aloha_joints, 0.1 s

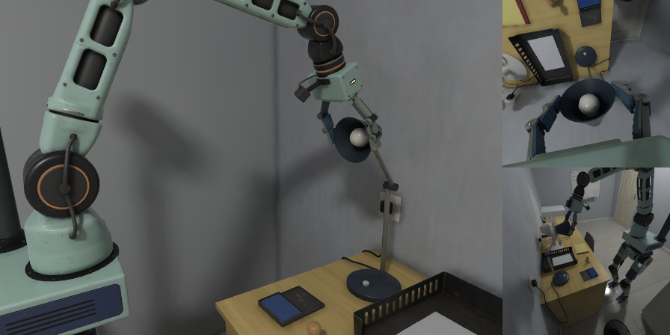R joints -4 19 -13 90 14 47 -22, 640 -39 449, 43 5 -90, -13 99 -1, 110. Torso joints 425. Camera 37 -665 613, 45 85 -26, 88 -48 -3
[-0.065, 0.333, -0.223, 1.564, 0.243, 0.823, -0.387, 0.80, 0.425]

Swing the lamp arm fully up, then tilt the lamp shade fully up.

[-0.066, 0.331, -0.223, 1.549, 0.241, 0.836, -0.382, 0.74, 0.425]
